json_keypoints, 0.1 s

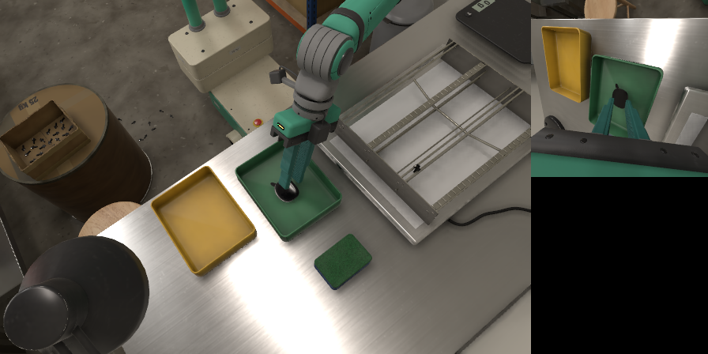R 669 -345 42, 16 -42 -89, 0 91 -42, 26. Camera 955 -529 751, -41 18 -89, 58 81 -10
{"arm": {"points": [649.5, -295.3, 149.7, 668.9, -366.3, 52.2, 668.8, -324.4, 32.7]}}

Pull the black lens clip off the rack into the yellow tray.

{"arm": {"points": [651.9, -283.5, 180.1, 670.1, -353.3, 81.5, 670.0, -311.2, 62.5]}}
